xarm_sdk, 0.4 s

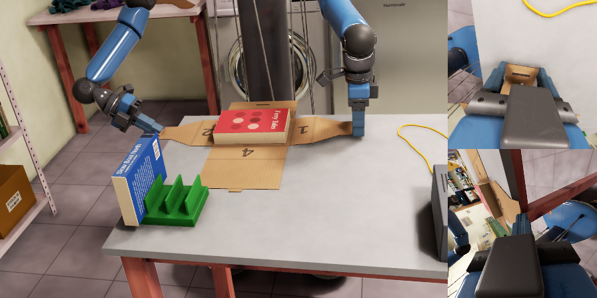R 440 -239 11, 2 82 -57, -1 -57 -82, 1. L 452 308 21, 0 -1 -100, 100 -2 0, 68. Base. Camera 1681 292 700, -83 -23 -51, -19 97 -13
right.set_servo_cartesian([439.6, -239.2, 11.0, -124.6, 0.0, -1.4])
right.set_gripper_position(6)
left.set_servo_cartesian([452.2, 308.4, 20.8, -179.9, 0.5, 88.7])
left.set_gripper_position(611)
base.move(0.0, 0.0, 0.0)

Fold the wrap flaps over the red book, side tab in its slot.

right.set_servo_cartesian([438.6, -233.2, 18.2, -145.0, 0.2, -1.4])
right.set_gripper_position(3)
left.set_servo_cartesian([452.1, 294.1, 77.7, -179.9, 6.0, 88.4])
left.set_gripper_position(582)
base.move(-0.1, 0.1, 0.0)
